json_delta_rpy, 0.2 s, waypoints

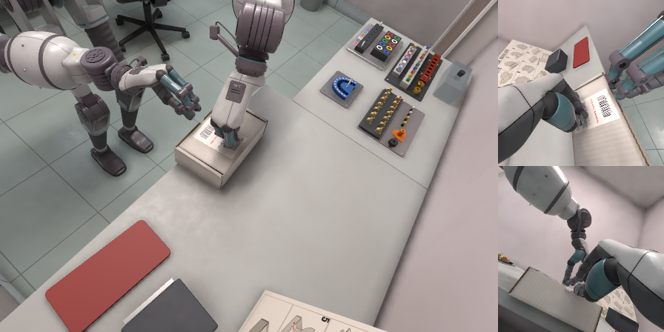R 607 -119 944, 90 9 -43, 42 4 90, 14, tips 21 41 154, 29 75 154, 6 75 154. L 725 -104 933, 11 13 -99, -26 96 10, 0, tips 17 -51 152, 30 -57 152, 6 -62 153. Base. Camera 926 -480 1498, -18 50 -85, 80 58 18

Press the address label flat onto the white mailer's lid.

{"right": {"position": {"x": -14.3, "y": 6.5, "z": -21.1}, "rotation": {"roll": -0.1, "pitch": -0.2, "yaw": -2.3}, "grip": 0.13, "thumb": {"thumb_x": 0.1, "thumb_y": -1.0, "thumb_z": 0.0}, "index": {"index_x": 0.0, "index_y": 0.9, "index_z": 0.1}, "middle": {"middle_x": 0.0, "middle_y": 0.8, "middle_z": 0.0}}, "left": {"position": {"x": -2.6, "y": 4.0, "z": 1.7}, "rotation": {"roll": 0.2, "pitch": -0.3, "yaw": -1.8}, "thumb": {"thumb_x": 6.9, "thumb_y": -23.5, "thumb_z": -9.6}, "index": {"index_x": -1.2, "index_y": 8.9, "index_z": -4.3}, "middle": {"middle_x": 0.3, "middle_y": 6.1, "middle_z": -3.7}}}
